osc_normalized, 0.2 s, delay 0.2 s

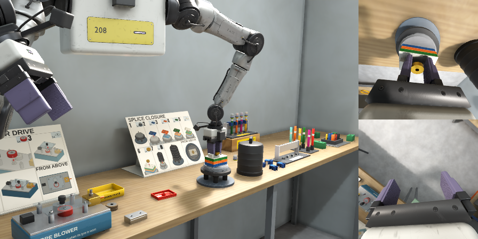R 545 -285 438, 34 46 -82, 88 -46 10, 94. L -120 501 141, 0 0 -100, -18 98 0, 28. Base. Camera 1092 -363 502, -86 48 -15, 49 87 1

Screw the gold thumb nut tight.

[0.000, 0.000, 0.000, 0.000, 0.000, 0.000, -1.00, 0.005, 0.026, 0.000, 0.000, 0.001, -0.604, 0.59, 0.000, 0.000, 0.000]
